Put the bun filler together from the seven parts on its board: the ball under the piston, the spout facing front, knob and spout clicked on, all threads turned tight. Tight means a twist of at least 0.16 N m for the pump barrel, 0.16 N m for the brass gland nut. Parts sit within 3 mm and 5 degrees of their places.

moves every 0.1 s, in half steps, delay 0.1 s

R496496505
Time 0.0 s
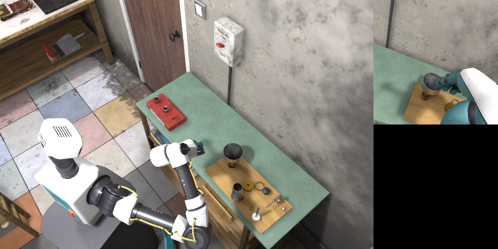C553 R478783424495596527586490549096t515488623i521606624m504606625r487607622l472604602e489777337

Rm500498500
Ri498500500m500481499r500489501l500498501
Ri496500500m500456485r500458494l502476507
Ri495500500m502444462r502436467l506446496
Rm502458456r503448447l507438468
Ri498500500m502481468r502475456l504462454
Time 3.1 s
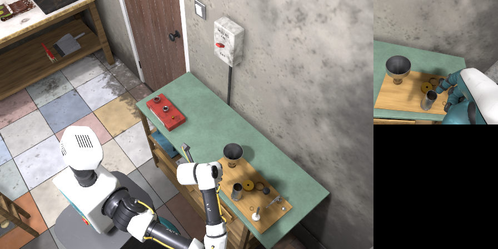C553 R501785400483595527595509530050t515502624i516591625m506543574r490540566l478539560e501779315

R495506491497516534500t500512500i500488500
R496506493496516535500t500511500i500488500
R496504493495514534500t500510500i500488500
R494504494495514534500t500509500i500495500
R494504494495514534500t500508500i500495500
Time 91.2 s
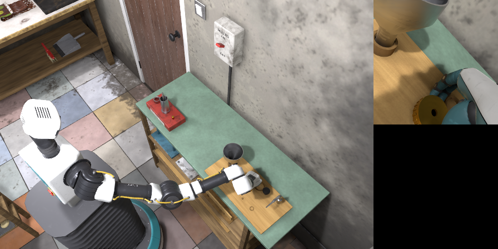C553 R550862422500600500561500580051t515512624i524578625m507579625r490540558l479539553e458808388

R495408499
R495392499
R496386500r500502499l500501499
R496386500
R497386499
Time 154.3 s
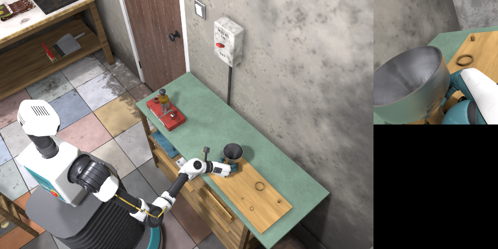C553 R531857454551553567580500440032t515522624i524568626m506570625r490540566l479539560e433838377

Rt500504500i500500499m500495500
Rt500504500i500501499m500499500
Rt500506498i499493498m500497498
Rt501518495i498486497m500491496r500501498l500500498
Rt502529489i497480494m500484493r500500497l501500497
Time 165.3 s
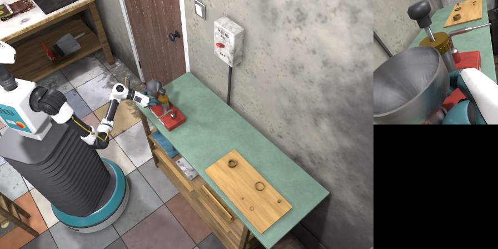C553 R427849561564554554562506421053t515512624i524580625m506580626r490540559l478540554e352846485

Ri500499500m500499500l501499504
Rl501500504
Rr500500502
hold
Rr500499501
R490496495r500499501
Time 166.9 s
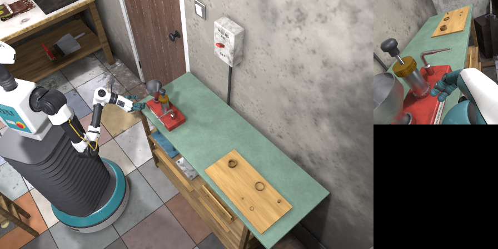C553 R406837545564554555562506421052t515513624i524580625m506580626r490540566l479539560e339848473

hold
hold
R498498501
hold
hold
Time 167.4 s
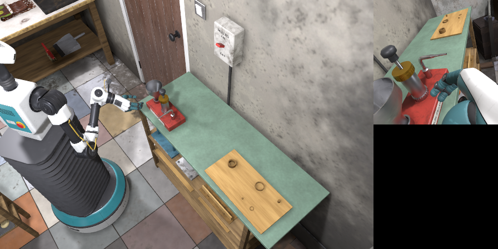C553 R404834543564554554562506421052t515513624i524580625m506580626r490540566l479539560e337848473

hold
hold
hold
hold
hold
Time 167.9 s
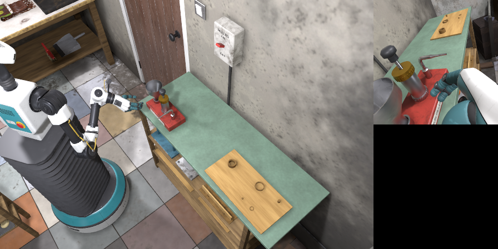C553 R404834543564554554562506421052t515513624i524580625m506580626r490540566l479539560e337848473

done
